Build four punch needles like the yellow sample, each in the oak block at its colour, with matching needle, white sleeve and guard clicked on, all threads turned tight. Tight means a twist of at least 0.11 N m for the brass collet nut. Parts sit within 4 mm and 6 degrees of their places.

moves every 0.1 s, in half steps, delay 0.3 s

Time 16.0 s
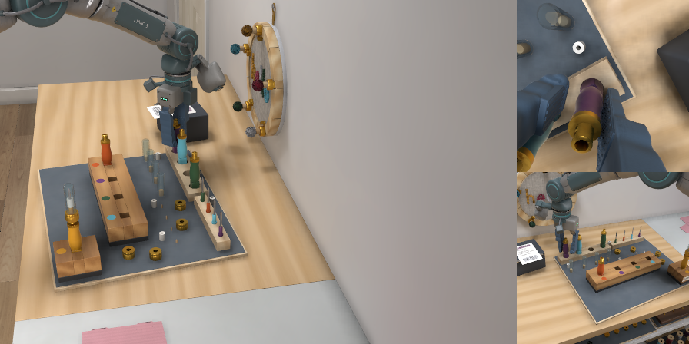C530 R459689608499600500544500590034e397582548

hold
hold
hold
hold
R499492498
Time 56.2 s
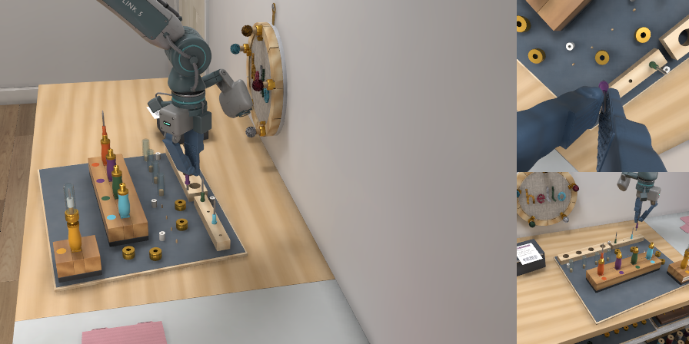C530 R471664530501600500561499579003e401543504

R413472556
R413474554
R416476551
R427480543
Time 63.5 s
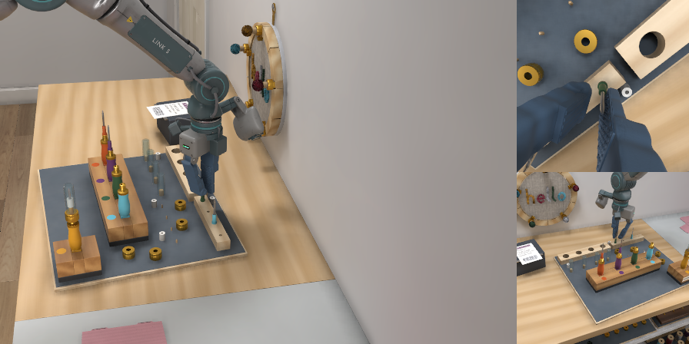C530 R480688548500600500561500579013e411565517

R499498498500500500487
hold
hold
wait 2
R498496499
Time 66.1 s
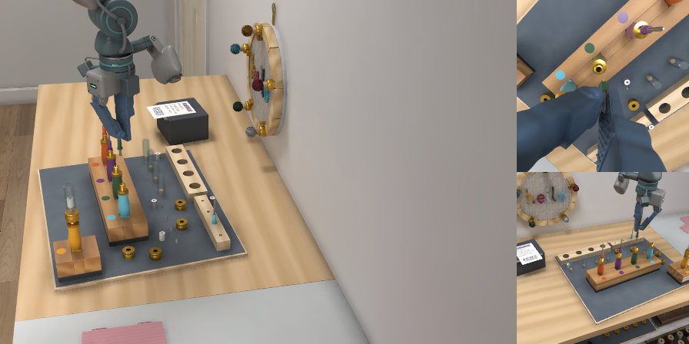C530 R436654541500600500561500579003e376523507

hold
hold
R497502497
R497508497
R499516498
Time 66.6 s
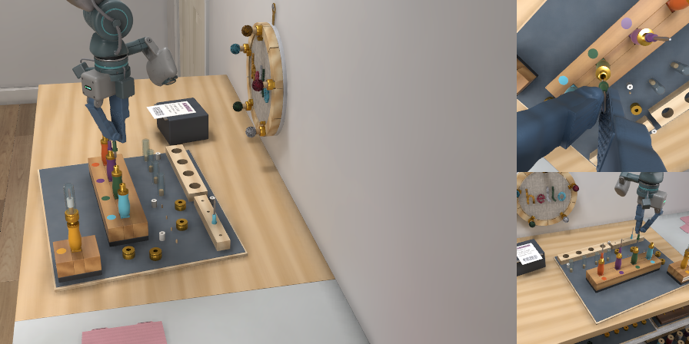C530 R435654541499600500562500579003e376523507

R499520498
R499518498500500500500
R498516499
R498518499
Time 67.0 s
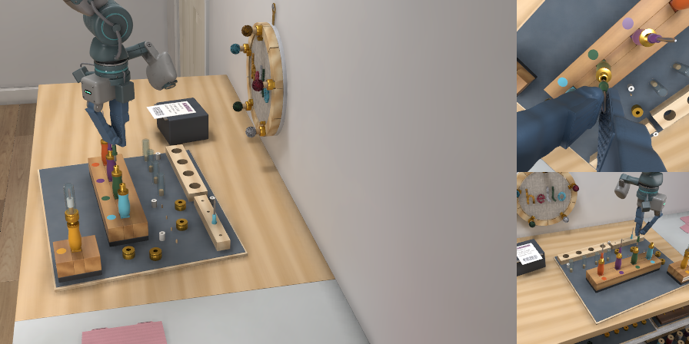C530 R435657540499600500561501579003e377524507

R499518498
R499512498500500500500
R497506497
R499502498
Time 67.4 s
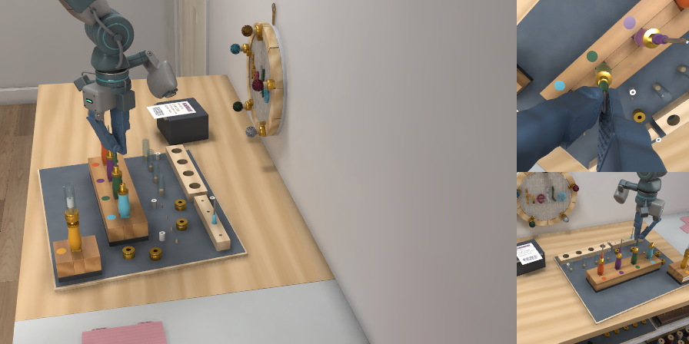C530 R435662541499600500561501579003e380527509

R499500498
hold
hold
hold
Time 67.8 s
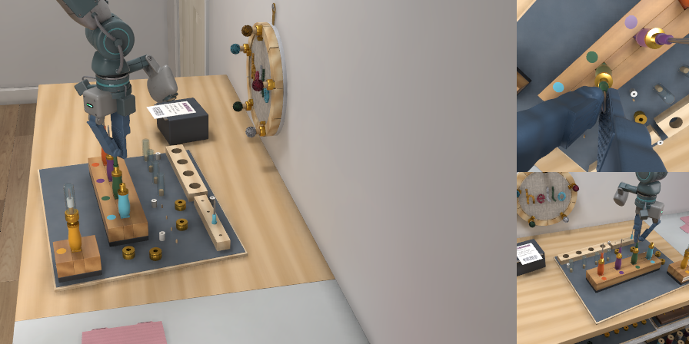C530 R435664541499600500561501579003e381527510

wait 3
R499498498500500500510
R499498498500500500507
hold
hold
R499494498
R500486500
R500470500
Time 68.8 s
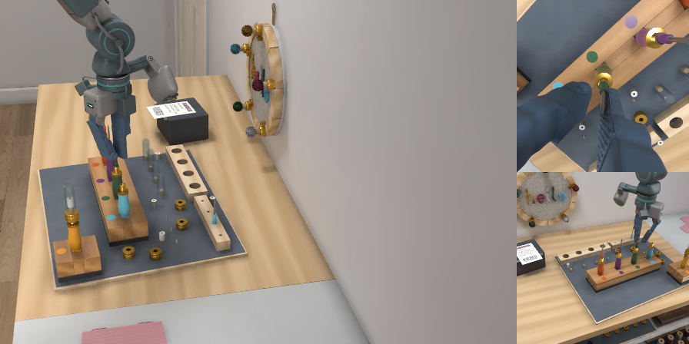C530 R435664540499600499561501579013e381527510

R500456500
R500450500
R502452499
R514464496
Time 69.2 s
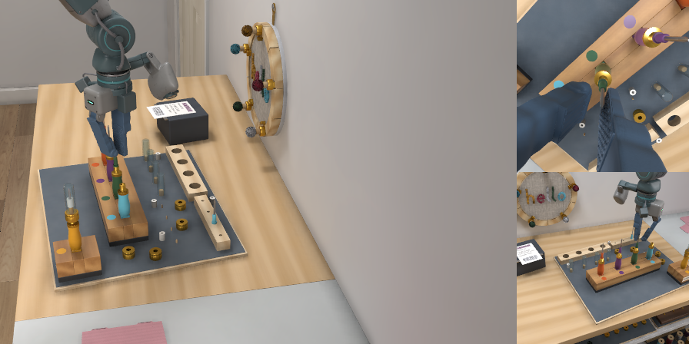C530 R436661541499600499561501579013e379526509

R530480490
R551498484
R568514480
R581526478
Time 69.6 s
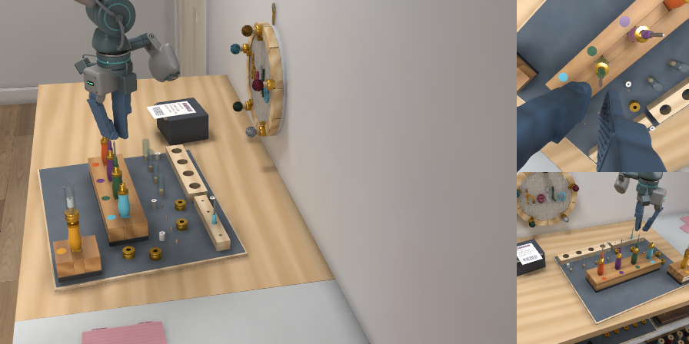C530 R438651541499600500562501579013e377524506

R586534477
R586538475
R588542476
R586544477501500496500
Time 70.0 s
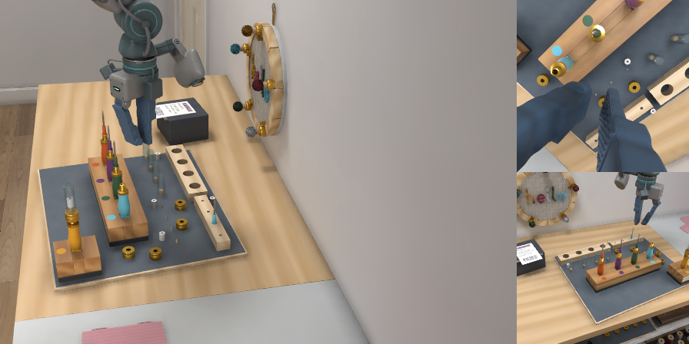C530 R454655536498600500561501579013e389532506

R581542478
R573538480
R561536483
R548532485
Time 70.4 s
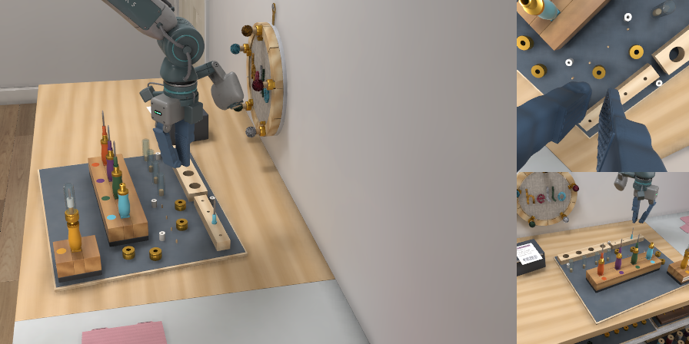C530 R473665532499600500561501579013e402545506

R534528489
R523520494
R512514495
R503506497
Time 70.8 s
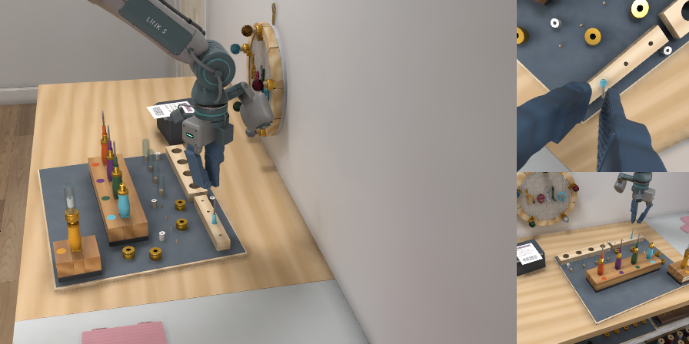C530 R484672528499600500561501579013e409554505

hold
R498498499
hold
hold
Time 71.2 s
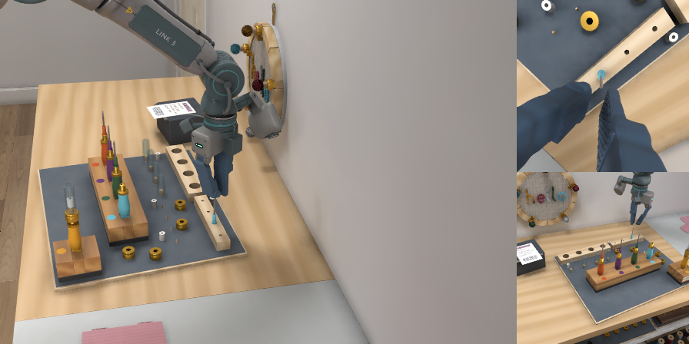C530 R488676528499600500561500579013e412558505

R499502498
R499508498
R499516498
R500524500
R500530500
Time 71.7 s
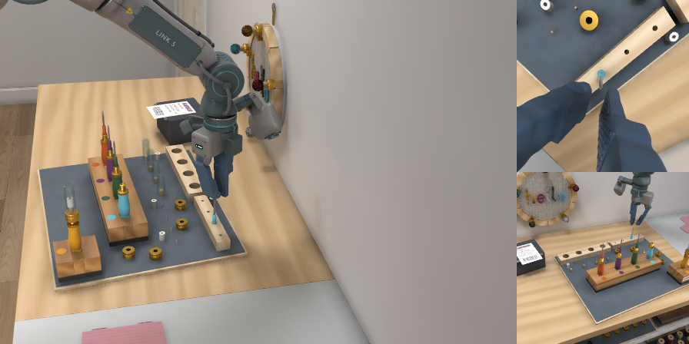C530 R488677528500600500561500579013e412559505

R498534499
R495530496
R495522494
R495512494
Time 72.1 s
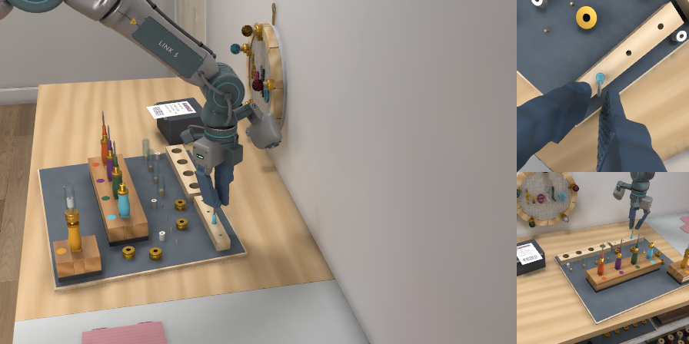C530 R488684528499600500561500579013e414563506

R497506497
R499502498
hold
hold
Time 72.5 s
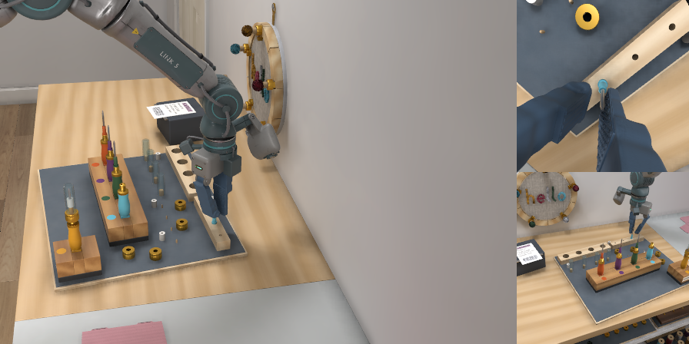C530 R488688527500600500561500579013e415565506

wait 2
R496496499
hold
R498496499
R498496499
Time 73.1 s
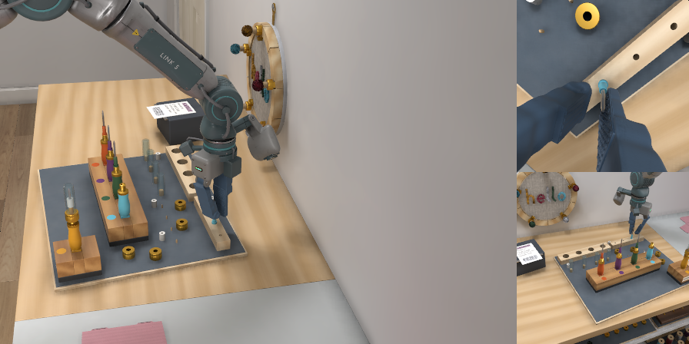C530 R488688527500600500561500579013e415565506

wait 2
R499496498500498500487
hold
R498498499
hold
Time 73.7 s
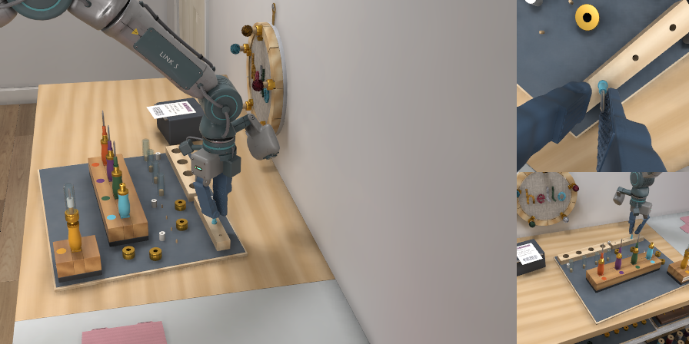C530 R488688527500600500561500579013e415564506

R498494499
R498486499
R496468499
R494448498
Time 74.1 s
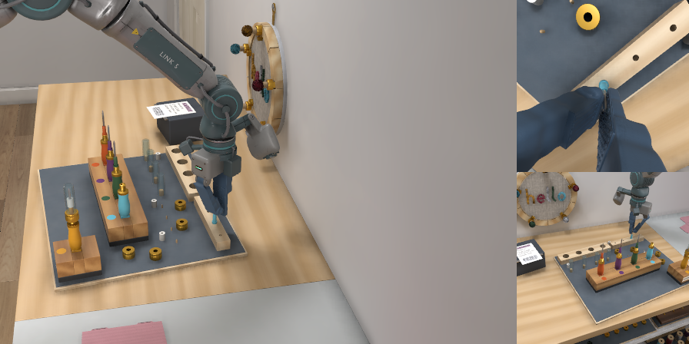C530 R488688527500600500561500579003e415564506

R485434496
R466426494
R444424492
R426430491
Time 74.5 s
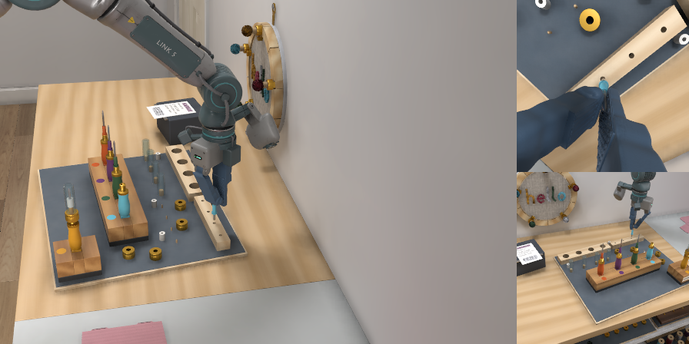C530 R486679527500600500561500579003e412558505

R415440490
R409448490
R407456489
R409462490
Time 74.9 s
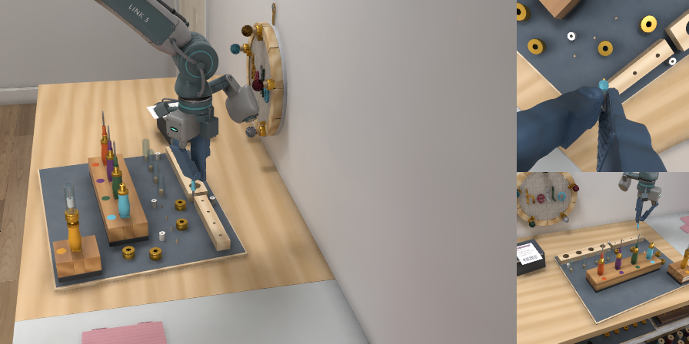C530 R475666526501600500561500579003e403545503

R417468490
R428474491
R440480493
R450488494
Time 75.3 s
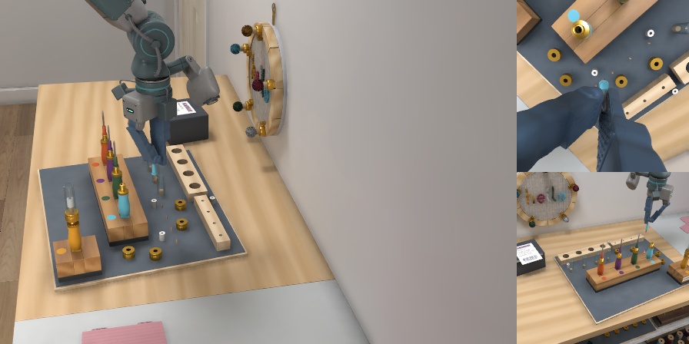C530 R454656524501600500561500579003e386528500

R464496496
R478502496
R490504497
hold
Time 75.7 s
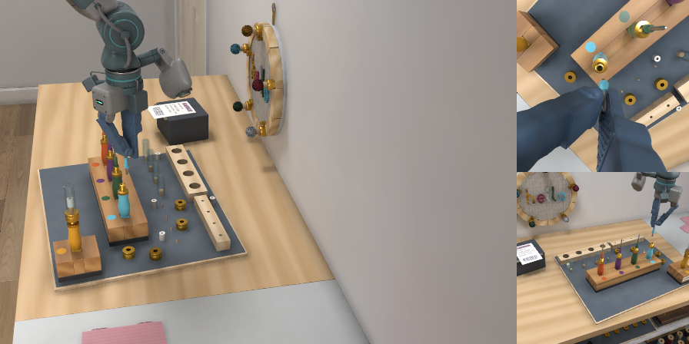C530 R443654523500600500561500579003e378523499

hold
hold
R498502499
R499508498
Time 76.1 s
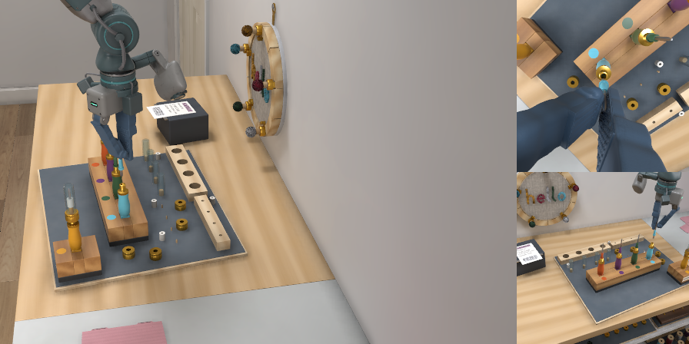C530 R442654523500600500561500579003e378523499

R499514498
R499518498
R498520499
R498518499
R498516499
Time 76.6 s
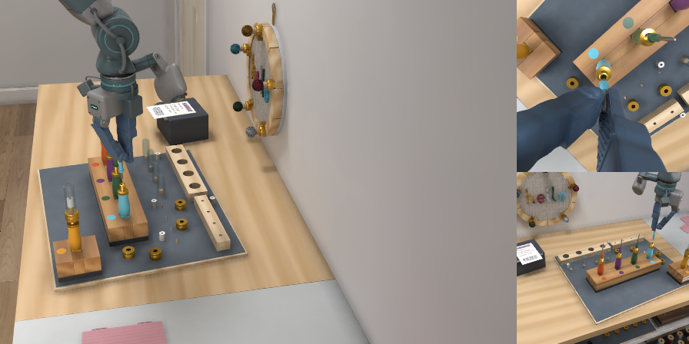C530 R442656523500600500561500579003e380523499

R499518498
R499514498
R499508498
hold
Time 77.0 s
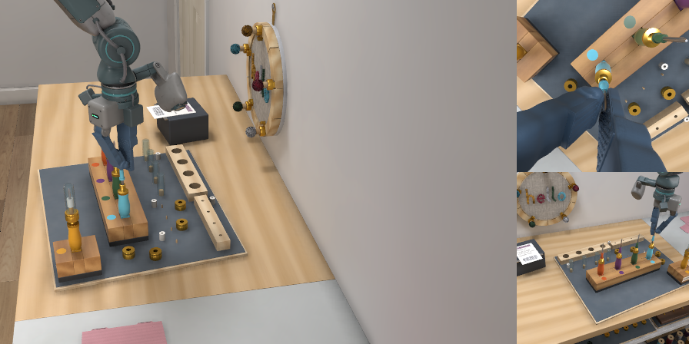C530 R442661523500600500561500579003e382525500

hold
R498500499498502499528
hold
hold
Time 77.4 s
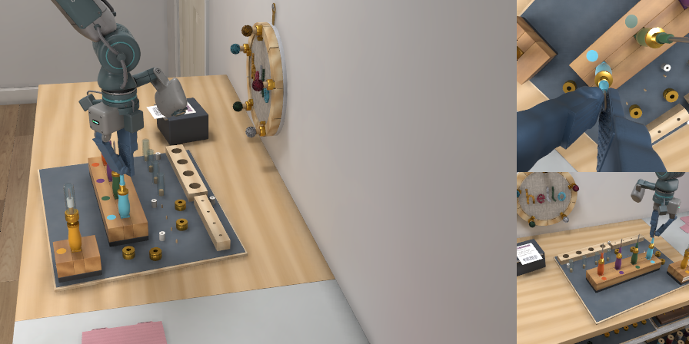C530 R442663523500600500561500579003e384526501

hold
hold
hold
R498492499
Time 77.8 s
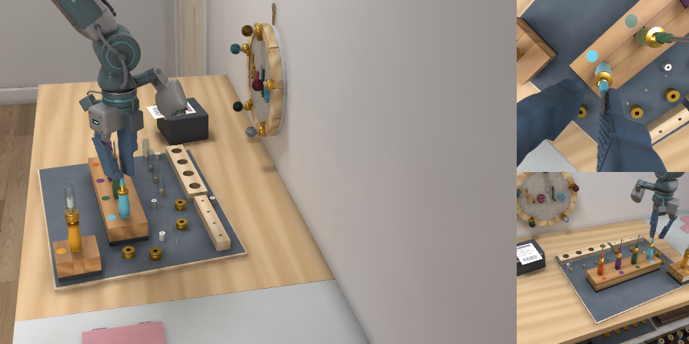C530 R442664523500600499562501579034e384527501

R500484500
R502470501
R501454502
R499448502
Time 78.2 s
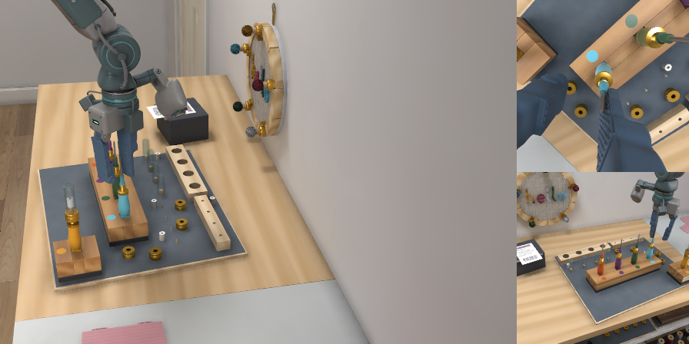C530 R442663523500600499561501579034e384526501

R501450504500498500500
R509462513500494500500
R521476529500492500500
R531494543500484500500
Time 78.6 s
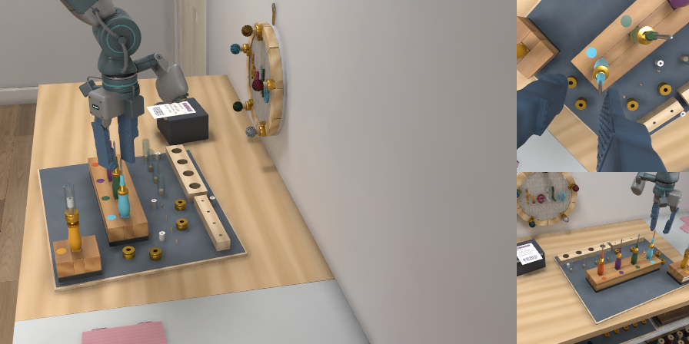C530 R442654524500600499561501579034e378522499

R542508556502472501500
R544522563502460501500
R544532563501452498500
R539540557501446498500
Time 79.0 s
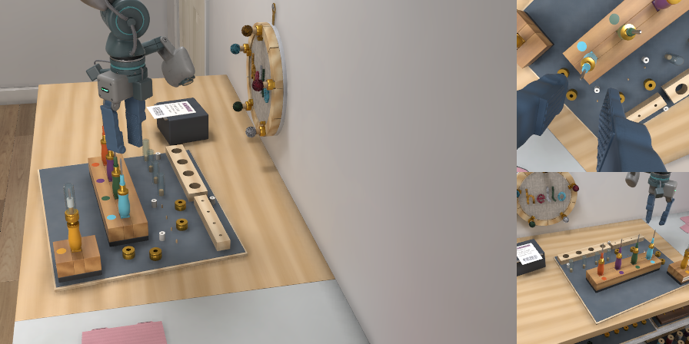C530 R448650531500600499553501585034e382526503

R535550550502442499500
R528562539502442499500
R522570531502444499500
R516574523502446501500
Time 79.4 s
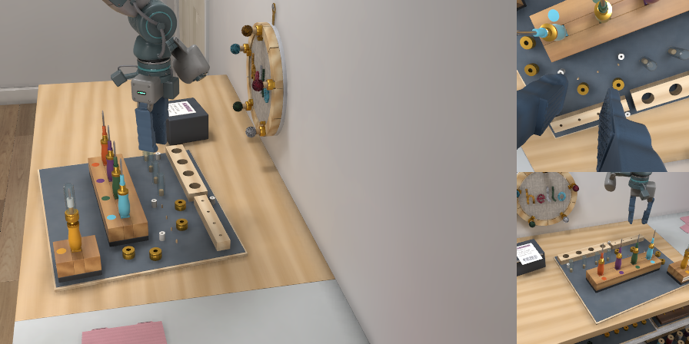C530 R458658544500600499519501598034e391536512

R512576516502452501500
R509574511502462499500
R504566507501472498500
R499556502501480498500
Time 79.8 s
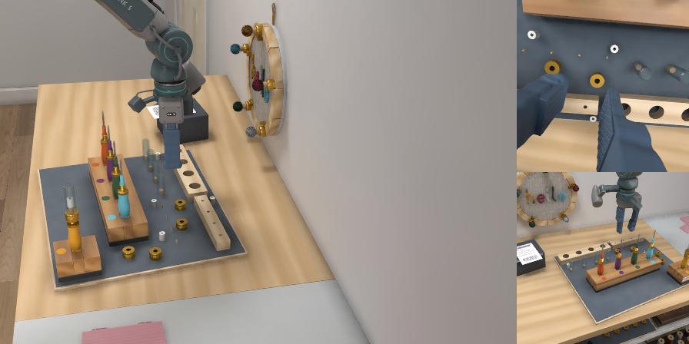C530 R463674551499600500477500597034e400548518

R500544500501488498500
R501530498
R498520499
R496510499502500501500
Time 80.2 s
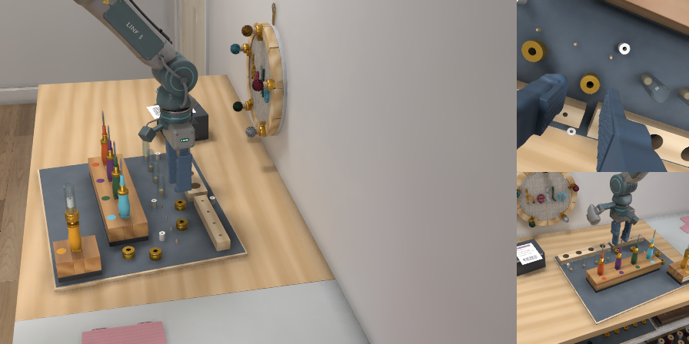C530 R464688553500600500458500591034e404557521

hold
hold
hold
R499502498
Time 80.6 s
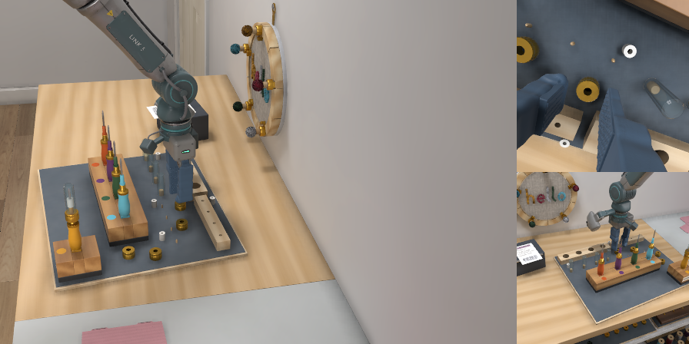C530 R464693553499600500457499590034e405559522

R499506498
R499514498
R499520498
R499524496
